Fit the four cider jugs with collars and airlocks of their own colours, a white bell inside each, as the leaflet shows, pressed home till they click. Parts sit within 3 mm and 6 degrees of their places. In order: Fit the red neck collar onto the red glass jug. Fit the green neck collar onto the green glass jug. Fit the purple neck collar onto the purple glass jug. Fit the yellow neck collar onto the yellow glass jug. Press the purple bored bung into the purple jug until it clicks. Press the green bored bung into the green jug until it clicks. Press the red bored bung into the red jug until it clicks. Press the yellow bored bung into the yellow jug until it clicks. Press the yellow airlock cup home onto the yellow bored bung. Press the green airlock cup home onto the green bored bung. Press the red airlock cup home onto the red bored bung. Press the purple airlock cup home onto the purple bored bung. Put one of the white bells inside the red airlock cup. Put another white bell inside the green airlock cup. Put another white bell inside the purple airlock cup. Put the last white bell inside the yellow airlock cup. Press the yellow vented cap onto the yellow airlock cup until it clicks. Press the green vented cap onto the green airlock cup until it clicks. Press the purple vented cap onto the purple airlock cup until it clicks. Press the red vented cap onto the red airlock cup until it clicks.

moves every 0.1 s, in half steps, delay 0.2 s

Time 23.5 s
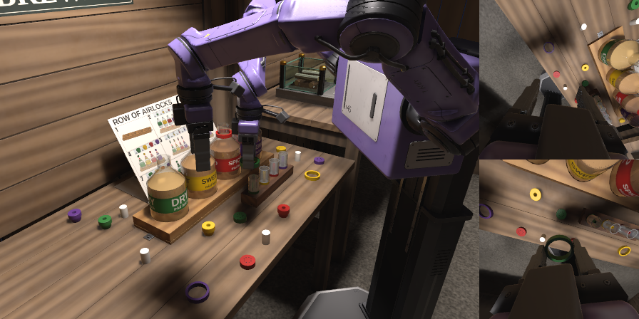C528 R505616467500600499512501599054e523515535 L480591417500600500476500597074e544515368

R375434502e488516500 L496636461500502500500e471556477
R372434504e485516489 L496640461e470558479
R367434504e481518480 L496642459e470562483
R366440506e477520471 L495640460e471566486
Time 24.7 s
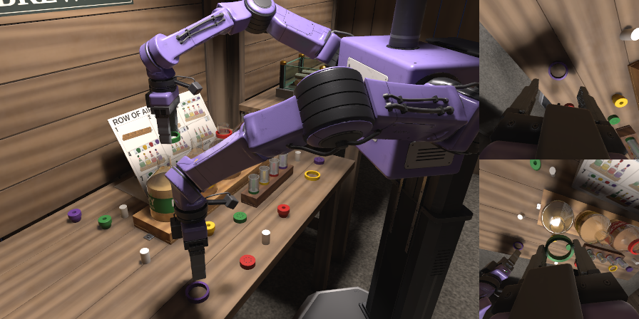C528 R450601470501600500512500599054e512529523 L475650401501600500478500597078e531545365

R492524502
hold
hold
hold
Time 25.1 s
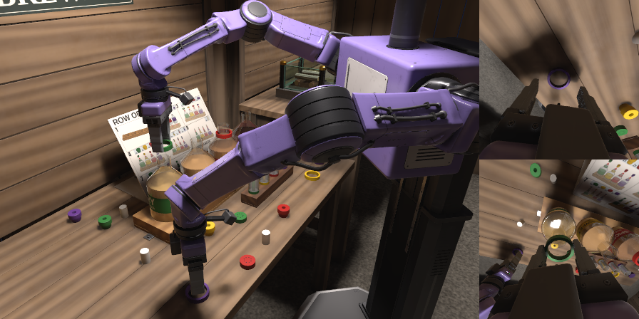C528 R448606470500600500512500599054e511533522 L474656400500600500478500597078e530548366

hold
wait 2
R501514498
R501528498
R499550497
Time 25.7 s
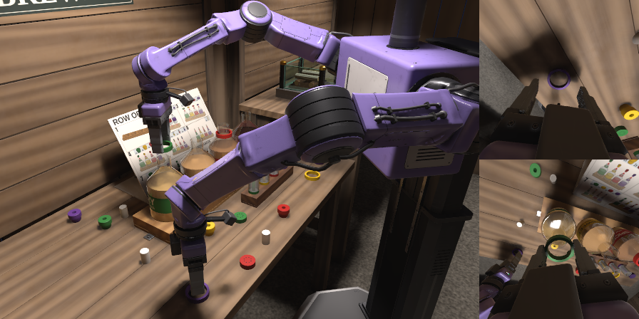C528 R448607470500600500512500599054e511533522 L474656400500600500478500597078e530548366

R498564499
R500570500
R500568500e491534500
R500554500
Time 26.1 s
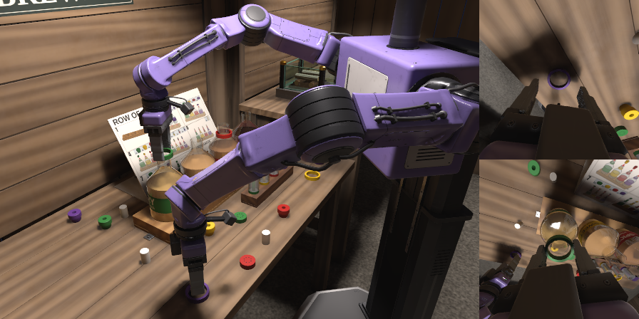C528 R447616470500600500512500599054e510536521 L474656400500600500478500597078e530548366

R500542500
R499524502
R500514500
hold
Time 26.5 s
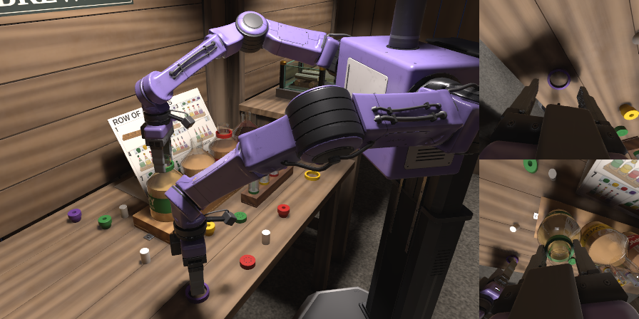C528 R447622470500600500512500599054e509540520 L474656400500600500478500597078e530548366

hold
hold
R500502500500500500520 L500514500
L500528500
L503548499
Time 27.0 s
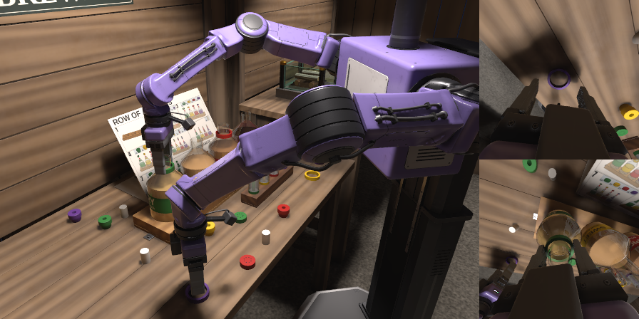C528 R447622470500600500512500599059e508540520 L474656400500600500478500597078e530548366

R500498500 L503562499
R500490500 L503560499
R502478501 L502552501
R500460500 L500534500
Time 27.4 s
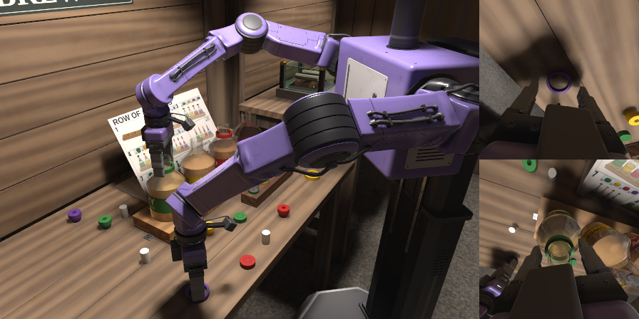C528 R447623470500600500512500599074e508540520 L475663400500600500477500597078e529553368

R502448501 L500518500502500501460
R501446498 L500506500502500501460
R502454501 L500500500502500501460
R501470498 L500498500500500500490
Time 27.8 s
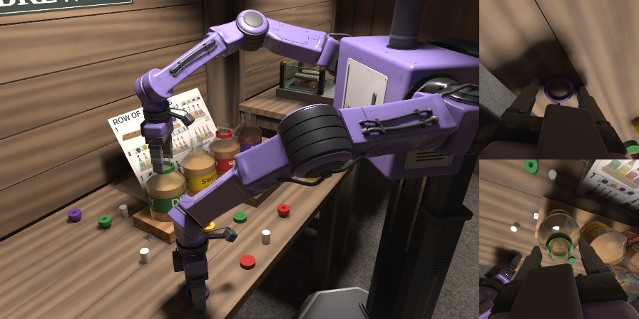C528 R447617470500600500512500599074e509537521 L475668400500600500478500597056e528556368

R500484500 L500500500500500500490
L500500500500500500490
L500500500
hold
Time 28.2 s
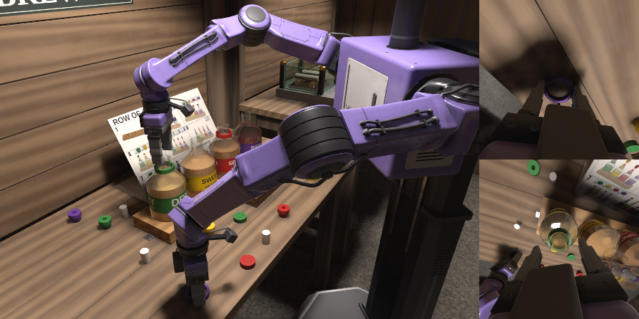C528 R447613470500600500512500599074e510535521 L475668400500600500478500597054e528556368

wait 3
R502484505500498500500 L499488502
R501466514500494500500 L500476504e505486491
R504436534500486500500e513476539 L500450516e506468494
R505418553498480499500 L503426531e505450498
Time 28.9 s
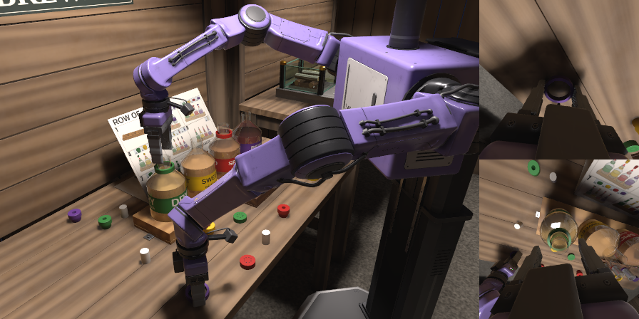C528 R447612470500600501511500599074e510534521 L475668400500600500478500597054e528556368

R505416558498480499500 L503400548e505432507
R502432554498484499500 L503384561498502499500e508422514
R499456534500490500500 L503374568e509424517
L502370570
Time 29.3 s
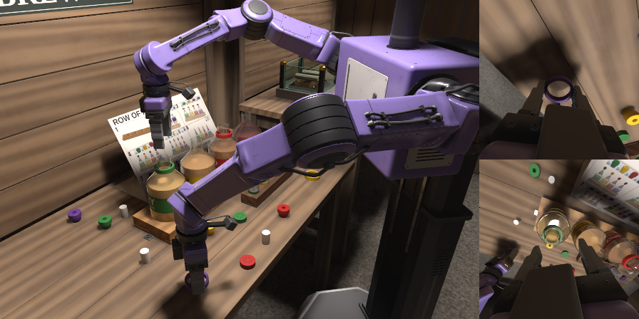C528 R448601477500600500503500600074e513530529 L475657404500600500478499597054e529547368

R499490506 L501368572
L500368573
L499370575500502500500e513436530
L498376574
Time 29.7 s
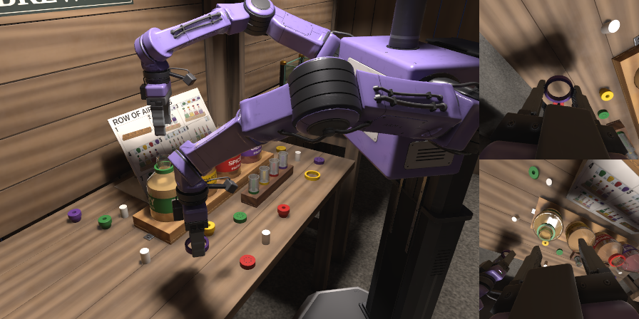C528 R448597480500600500500500600074e514529531 L475638415500600500478500598054e531536372

L497394563
L498418549
L500450530
hold
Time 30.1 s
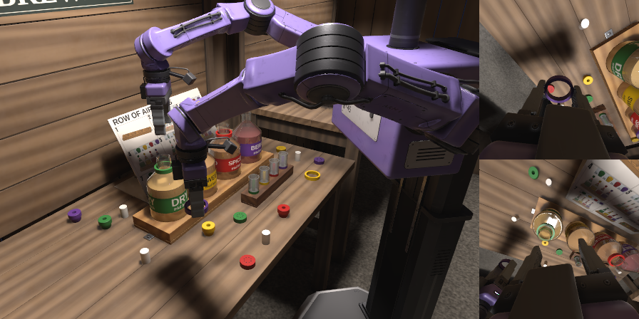C528 R448596480500600500500500600074e514529531 L475620425500600500479500598054e533528377

hold
L499496502
hold
hold
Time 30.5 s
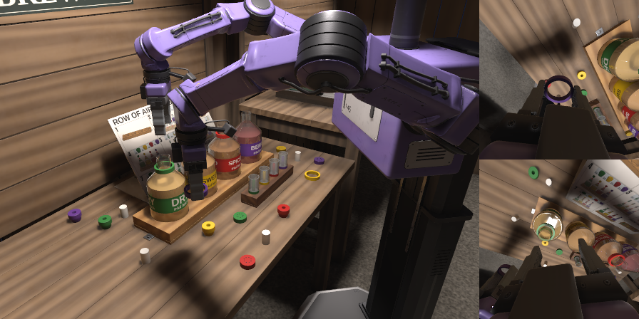C528 R448597480500600500500500600074e514529531 L474615428500600500479500598054e533526378

hold
B508500498
B522500495
B538500491
B551499487
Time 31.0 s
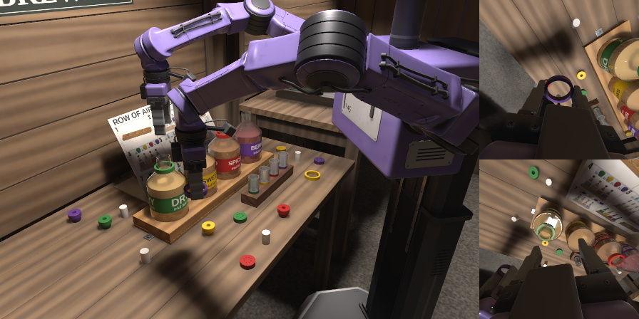C528 R447596480499600500500500600074e511529530 L474614428499600500479500598054e529526378

B559499484
L495504502501500498500 B562499484
L502500501 B559499486
B552499487
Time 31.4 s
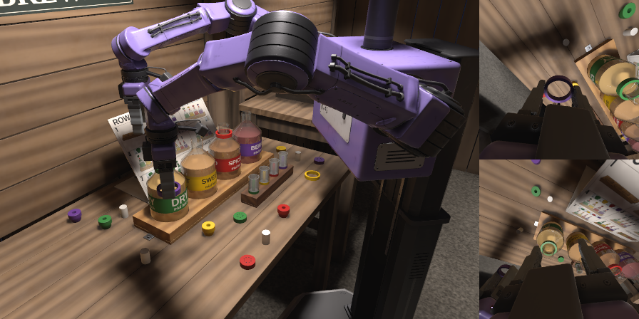C528 R426597483500600500503500600074e492529531 L451615430500600500483500598054e505526378

B540499490
B525500495
B510500497
B502500494
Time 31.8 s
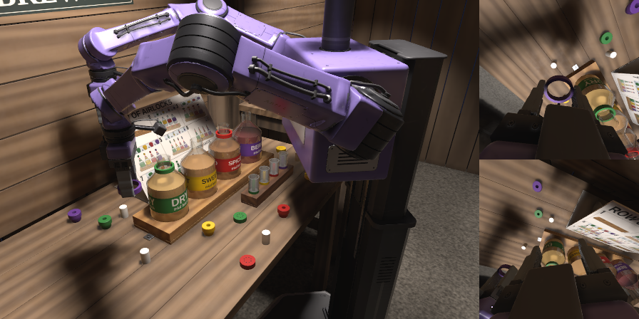C528 R408597487500600500507500600074e477529532 L431616433500600500486500599054e486527378

B499500485
B500500475
L495502504 B501500465
R495504504 B502500456
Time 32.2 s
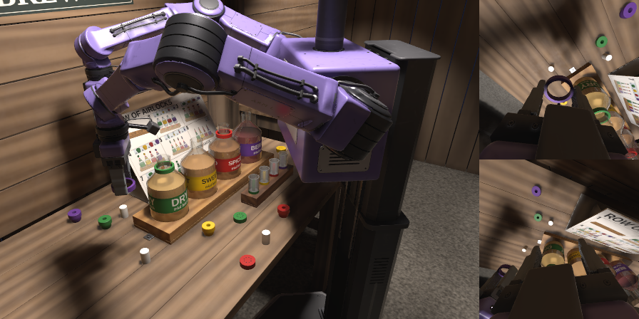C528 R409596490500600500509500600074e480529535 L431615436500600501489499599054e483526381

R500502504 B503500447
L503498504 B503500439
B503500432
B503500426
